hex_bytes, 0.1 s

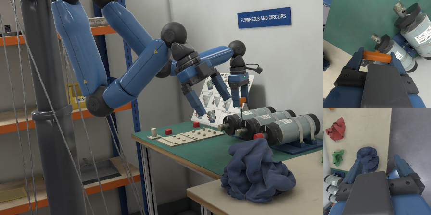R 122 232 1238, 41 90 -16, -76 24 -60, 94. L 298 355 1860, 0 100 -1, 58 1 82, 75. Camera 562, -2 18 98, 99 11 0

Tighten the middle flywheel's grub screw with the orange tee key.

8008008008008008000007FC80181D7F68037DC4E5
